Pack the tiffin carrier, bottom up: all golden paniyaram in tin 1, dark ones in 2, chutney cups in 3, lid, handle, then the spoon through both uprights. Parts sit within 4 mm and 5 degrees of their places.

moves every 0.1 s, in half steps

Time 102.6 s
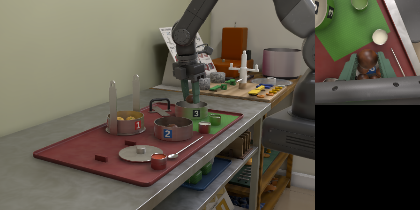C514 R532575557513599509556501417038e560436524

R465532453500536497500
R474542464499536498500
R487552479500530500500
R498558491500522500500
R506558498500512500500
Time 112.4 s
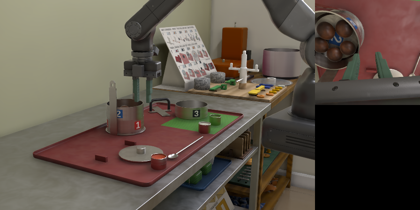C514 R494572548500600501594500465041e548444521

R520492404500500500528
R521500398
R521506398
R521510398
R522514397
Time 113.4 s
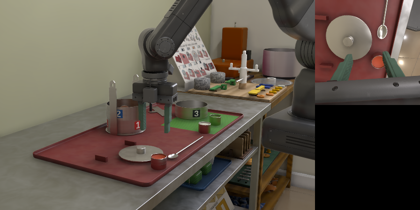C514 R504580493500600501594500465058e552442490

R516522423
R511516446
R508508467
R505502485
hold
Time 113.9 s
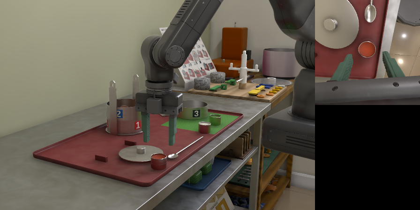C514 R506583482500600501594500465058e552444481

hold
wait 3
R501498504
hold
R501500502
hold
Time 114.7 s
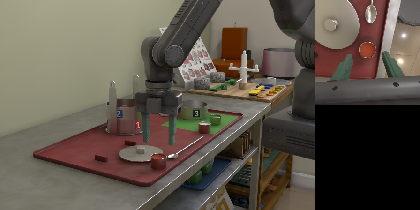C514 R506583482500600500594500465058e551444482

hold
R503510500
R503522500
R501542502
R500552500
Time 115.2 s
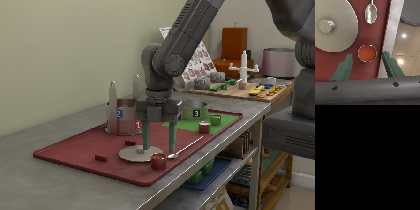C514 R506590482500600501594500465058e548447480

R502546499
R503530500
R501514502
R501504502
hold
R503498500500500500479
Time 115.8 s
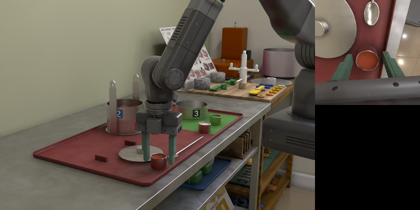C514 R506596482500600500594500465058e543452478

hold
hold
hold
hold
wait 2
R501498502498500501495
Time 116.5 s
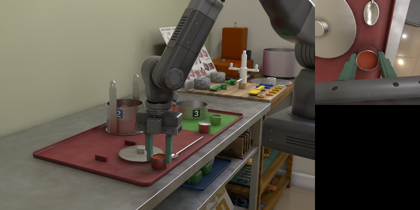C514 R506596482500600501594500465040e543452478

hold
hold
hold
R500486500
R503472503
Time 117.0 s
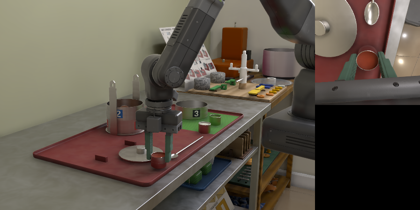C514 R506594482500600500594500465040e544451479

R505460515
R510454531500502500500
R515454558
R522456584502504499500
R525464600
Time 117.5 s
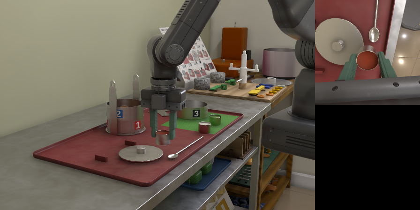C514 R510583497500600500593500463040e551442488

R524472605500502500500
R527478608500504500500
R527480608
R527482608502504499500
R528486610
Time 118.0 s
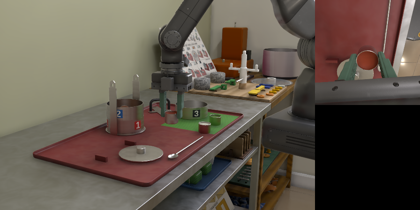C514 R516577526501600499592499460040e556437507

R528488610501502502500
R527488608501504502500
R527490608
R528492610502502499500
R528494610502504499500
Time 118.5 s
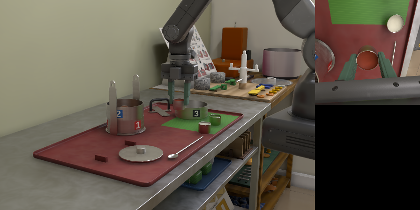C514 R524575556500600499591500457040e560436524

R526496610
R526498610
R527500608501504502500
R529506607
R527512606502504499500
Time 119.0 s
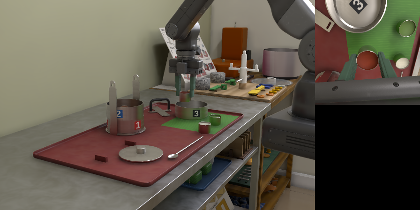C514 R531576586500600499589500455040e563440542

R524520593502504499500
R520526575
R512536548
R505544522500502500500
R502552506
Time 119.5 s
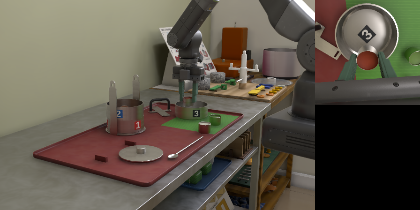C514 R534585601500600499588499453040e561449556

R500554500
R500546500
R502532499501500502510
R503516497501500502508
hold
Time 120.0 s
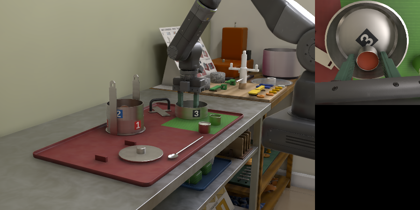C514 R534595601500600500588500453050e556455560

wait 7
R500498497
hold
R500498497
hold
hold
R502486499
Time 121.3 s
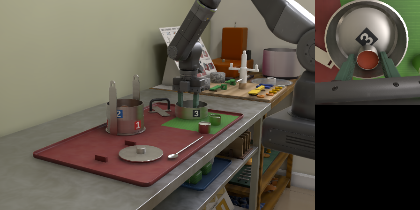C514 R534595600500600500588500453048e556455560

R502472499
R503458497
R508450493500500500510
R521452479
R537460463
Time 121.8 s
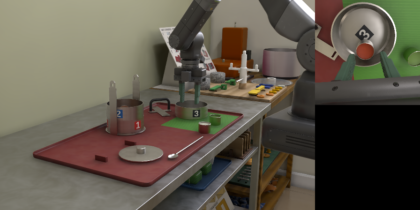C514 R536584598500600500588500453048e561447555

R558470445
R570482435
R571500432
R563512438
R547514457
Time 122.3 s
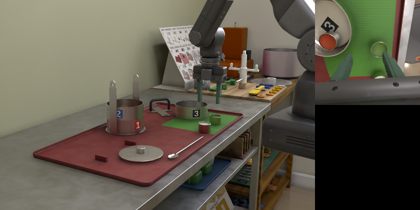C514 R553582582500600500588500453058e569439547

R530510474
R515506487
hold
hold
hold
R502510499
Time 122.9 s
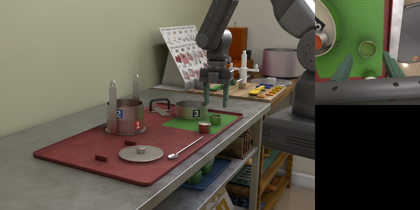C514 R557583579500600500588500453058e569438547

R502522499
R502542499
R500554500
R500546500
R502530499
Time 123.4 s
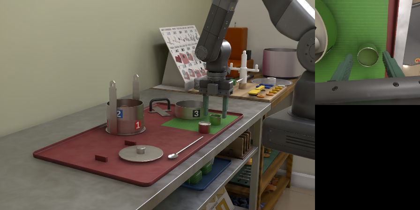C514 R557594579500600500588500453058e562446553

R503514497
hold
hold
R500498500500500500479
hold
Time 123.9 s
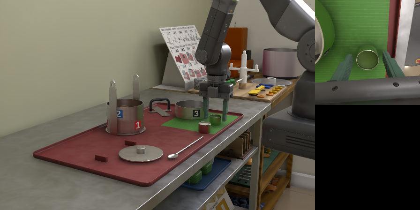C514 R557596579500600500588500453058e560448554

hold
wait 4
R502500499500500500495
hold
hold
R502488499
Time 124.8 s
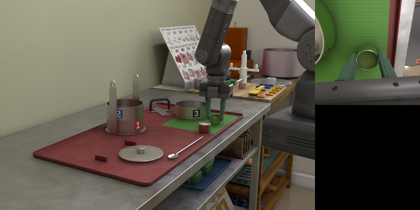C514 R557596579500600500588500453040e560448554

R500472500500498500500
R497454508500490500500
R488442520500480500500
R477434544500472500500
R465434561500468500500
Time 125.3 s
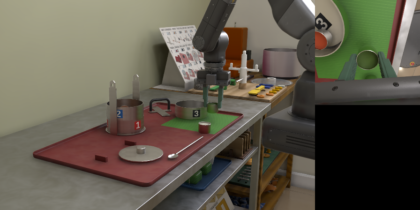C514 R554583584500600500594500465040e568440550

R460444574500466500500
R455460580502464499500
R452482583502466499500
R454504582500468500500
R462522572500470500500
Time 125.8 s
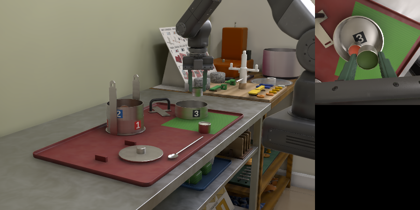C514 R542575606501600500600499496040e568444556

R470534557501472502500
R482544534501480502500
R492550515501488502500
R497552503501494502500
R500550497
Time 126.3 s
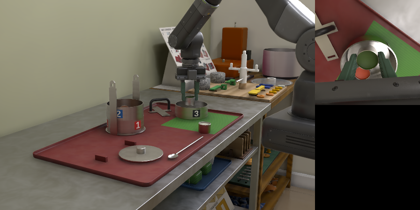C514 R537588615500600500599500513040e561455565

R500542497
R502530499500500500510
R502514499500500500508
hold
hold
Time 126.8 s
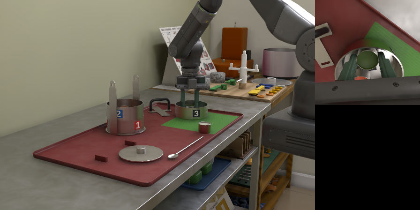C514 R537595614500600500599500513042e559459568

hold
hold
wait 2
R502486499
R500470497
R502456496500498500500
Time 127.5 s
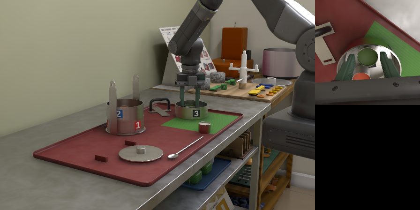C514 R537592614500600500599500513048e560457566

R502450487500496500510
R505452466500494500500
R507460441500492500500
R511470414500488500500
R514480396500486500500
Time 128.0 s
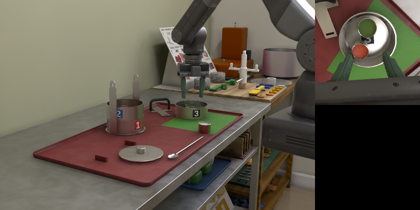C514 R539580600500600500598500521058e564446556

R517492388500486500500
R516502386500488500500
R516506386500488500500
R516508389500486500500
R515510395499486498500
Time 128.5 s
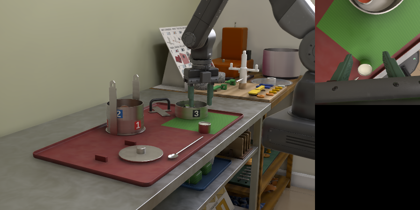C514 R543582569500600501594499533058e563438539

R514510406497488500500
R511508433498492501500
R507504459500496500500
R504500480
hold
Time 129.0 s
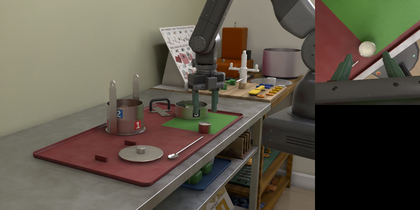C514 R545583556501600501592499538058e561437531

hold
R500500500
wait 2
R502510499
R502524499
R503542500
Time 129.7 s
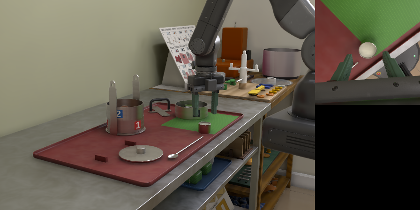C514 R545586556501600500592499538058e559439532

R503552500
R502546499498500501500
R502532499
R503514500
hold
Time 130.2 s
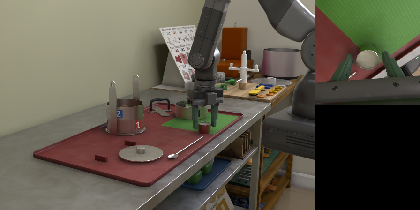C514 R545596556500600500592500538058e550447536

R502498499
R502500499500500500479
hold
hold
hold
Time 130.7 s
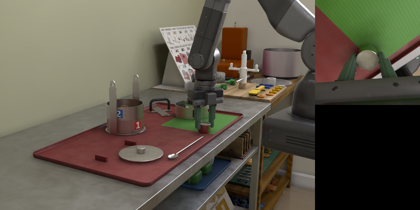C514 R545596556500600500592500538040e550447536

hold
hold
R502498499500500500496
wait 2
R503486500
R501472502500498500500
R502452506500488500500
R502434514500476500500
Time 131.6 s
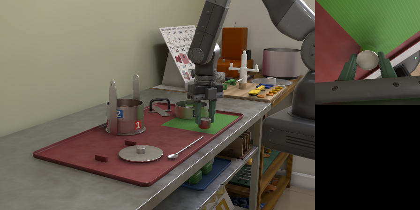C514 R545590557500600500591500542040e555442534

R503424531500470500500
R502424548500466500500
R502434564500464500500
R503448577500464500500
R503464587502464499500
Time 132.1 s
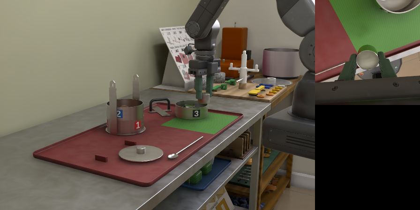C514 R545572571500600499573501568040e571432535

R501474591503464500500
R501486594501464502500
R501496594500464500500
R502510585502464499500
R501522572502464499500
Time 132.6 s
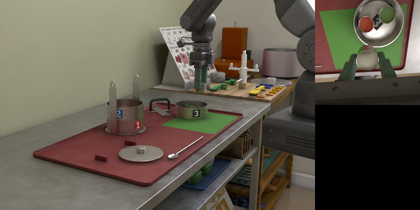C514 R545570596500600500546500589040e573437548

R503540556501464502500
R504554539501466502500
R501562520500474500500
R499566508500482500500
R500562500501490502500
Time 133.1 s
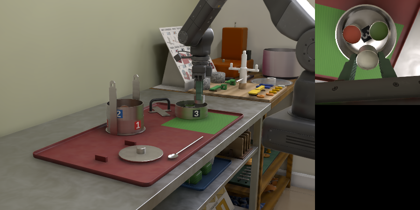C514 R545585606500600499521501598040e566448560

R502554499
R503540497
R502528499502500499510
R500514497502500499508
R500504497500500500500
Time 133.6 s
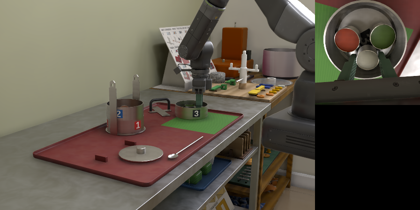C514 R545595606500600500519500598049e561454565

hold
hold
hold
R502486499
R500474497
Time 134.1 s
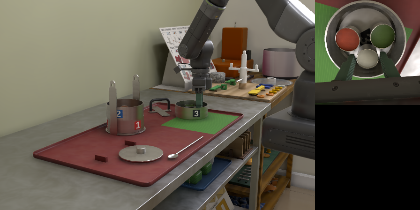C514 R545593606500600500519500598048e562454564

R500464497500494500500
R500460497500486500468
R501464492500476500500
R498474483500468500500
R498480476500466500500
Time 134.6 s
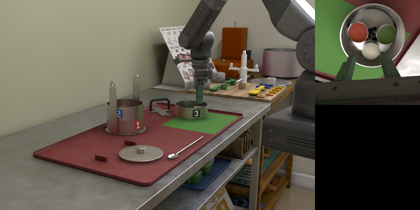C514 R545585603500600500499500600039e565448559

R498484473500464500500
R498486470500464500500
R497488469500464500500
R497488469500468500500
R498490473500472500500
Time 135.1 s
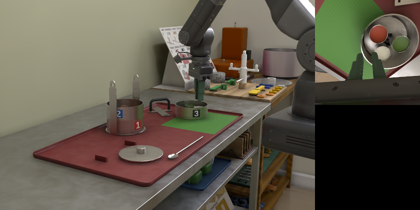C514 R544581595500600500468500595016e566443553

R499494480500480500500
R501496489500488500500
R500498494500494500500
R500498497
hold
hold
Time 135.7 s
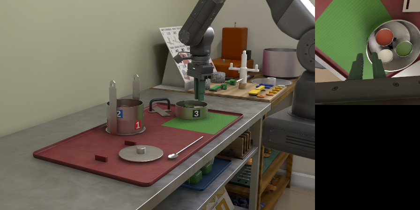C514 R544581593500600500460500592016e566442551

R502510499
R502524499
R502540499
R502550499
R502544499
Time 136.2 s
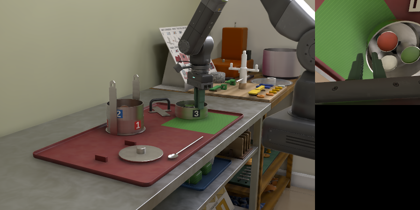C514 R544590593500600500460500592016e562448555

R502530499
R502514499
R502504499
hold
R502498499498500501484
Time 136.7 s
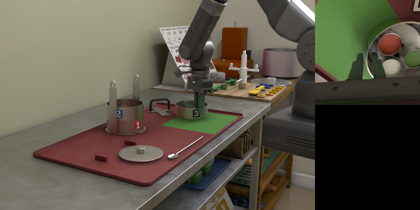C514 R544593593500600500460500592016e559450557

hold
hold
hold
hold
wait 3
R500488497
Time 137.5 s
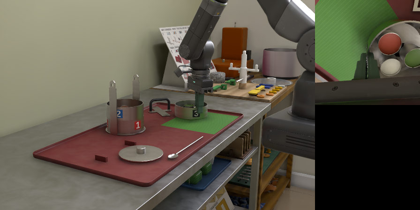C514 R544593593500600500460500592002e560450557

R499474496500498500500
R493458485503496500500
R484448469502494499500
R472444445500492500500
R463444429501490502500
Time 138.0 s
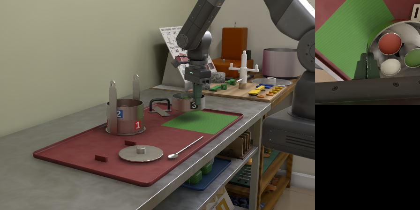C514 R540583586500600500456500590001e563443548

R457448419501490502500
R453454414500490500500
R451460413500490500500
R453462411498490501500
R451464413498490501500
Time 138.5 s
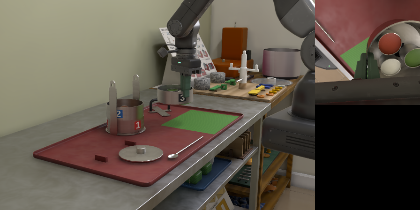C514 R527571563500600500448500585001e565434529

R447466416500490500500
R442468420501490502500
R439470429500490503500
R442478447498490501500
R446490470500492500500
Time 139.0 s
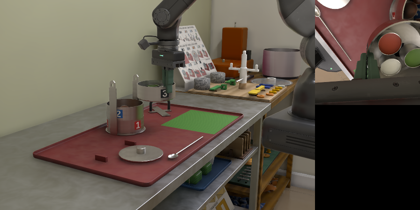C514 R512563544500600500440500580001e564433517

R448500495500494500500
R448504510500496503500
R458506515500496503500
R472504513
R487500506
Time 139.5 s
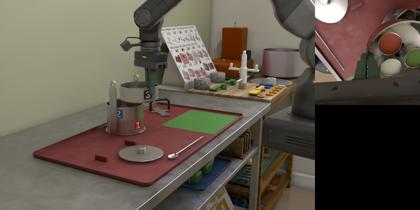C514 R499565545500600500437500577001e556438518

R498498501
hold
hold
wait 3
R504498502
hold
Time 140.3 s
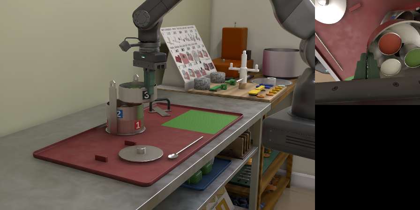C514 R499565545500600500437500577001e556438518

hold
hold
R494498505
R484500511
R469504519
R458506525
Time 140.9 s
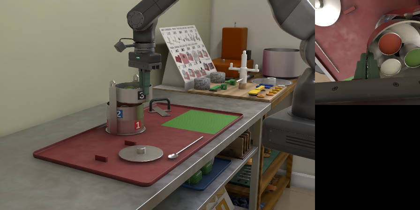C514 R494566548500600500437500577001e553440519

R461506525
R473506518
R487510509
R495514504
R501514502
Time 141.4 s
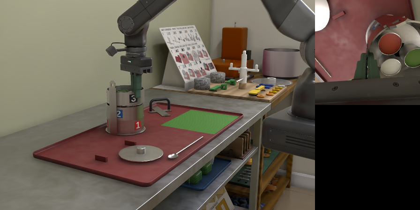C514 R488569551500600500437500577001e547445522

R503510500
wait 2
R503498500
hold
R503500500500500500510
R503500500500500500507
hold
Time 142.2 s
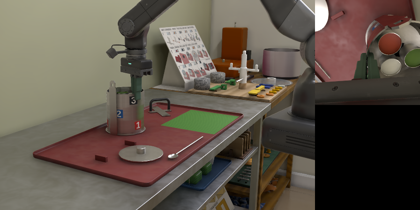C514 R488571551499600500436500577001e546446522

hold
hold
hold
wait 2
R502486499
R502472499
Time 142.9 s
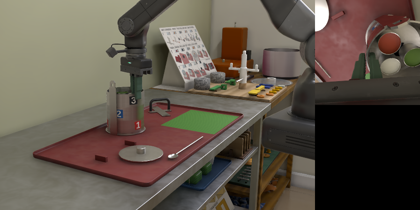C514 R488569551500600500437500577007e547445522

R502460496
R505456490500502500535
R506468474500504500500
R508484454500506500500
R510504431500508500500
